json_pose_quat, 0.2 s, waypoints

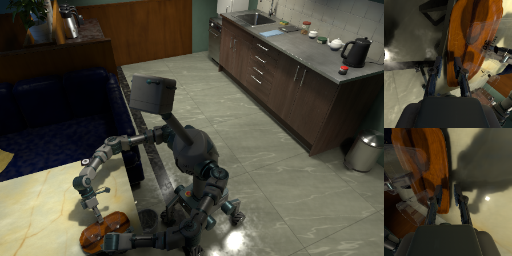R 695 -40 24, 0 49 -87, -2 -87 -49, 26. L 700 116 22, -1 -50 -87, -2 -86 50, 26. Base. Camera 741 794 1207, -48 -60 -64, -78 62 0
{"right": {"position": [0.695, -0.040, 0.024], "rotation": [0.252, -0.968, 0.007, 0.002], "gripper": 0.026}, "left": {"position": [0.700, 0.116, 0.022], "rotation": [0.260, 0.966, -0.014, -0.003], "gripper": 0.026}, "base": [0.000, 0.000, 0.000]}

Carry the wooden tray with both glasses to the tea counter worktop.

{"right": {"position": [0.694, -0.037, 0.018], "rotation": [0.255, -0.967, 0.006, 0.001], "gripper": 0.000}, "left": {"position": [0.701, 0.113, 0.018], "rotation": [0.260, 0.965, -0.013, -0.002], "gripper": 0.000}}
